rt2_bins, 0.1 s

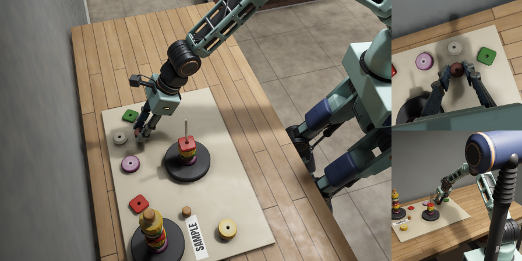R 757 71 45, 49 9 -87, 18 -98 0, 35. Base. Camera 660 650 844, -6 -57 -82, -99 11 0

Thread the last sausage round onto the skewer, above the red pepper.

0 124 131 142 128 128 128 193 128 128 128
